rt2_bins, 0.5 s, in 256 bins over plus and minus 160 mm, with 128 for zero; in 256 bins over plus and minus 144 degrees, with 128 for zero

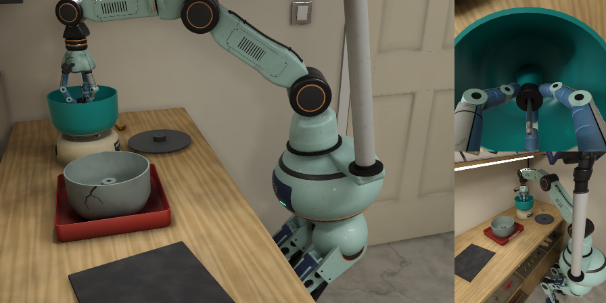R 590 -186 176, 1 0 -100, 64 -77 1, 30, tips 0 -23 146, 18 12 146, -19 15 146. Base. Camera 567 1246 585, -26 -89 -38, -96 28 0

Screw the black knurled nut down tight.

0 128 128 127 128 128 72 229 128 128 128 128 128 128 128 126 127 128 128 128
